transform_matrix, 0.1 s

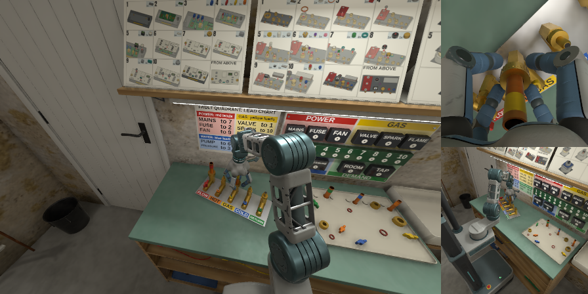R 569 199 88, 0 0 -100, -96 26 0, 50, tips 0 -34 157, 34 0 157, 0 35 158, -34 0 157. Base. Camera 25 180 736, 78 15 -61, 19 -98 0
matrix: -0.264 -0.965 0.001 0.569 -0.965 0.264 -0.003 0.199 0.003 -0.001 -1.000 0.088; gripper: 0.050; thumb: 0.000 -0.034 0.157; index: 0.034 0.000 0.157; middle: 0.000 0.035 0.158; ring: -0.034 0.000 0.157
base: 0.000 0.000 0.000

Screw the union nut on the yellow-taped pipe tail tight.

matrix: 0.047 -0.999 0.001 0.569 -0.999 -0.047 -0.003 0.198 0.003 -0.001 -1.000 0.088; gripper: 0.040; thumb: 0.000 -0.030 0.157; index: 0.030 0.000 0.157; middle: 0.000 0.029 0.157; ring: -0.029 0.000 0.157
